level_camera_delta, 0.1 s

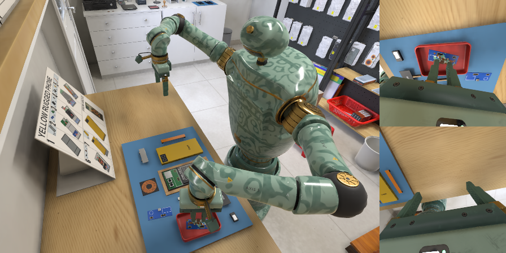R -113 518 846, 0 100 0, -38 0 92, 110. L 44 624 295, 0 100 0, -100 0 -3, 19. Base. Camera 667, 2 67 74, 100 -3 0

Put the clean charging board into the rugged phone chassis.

R500500500 L473477507500494500500 B500500500
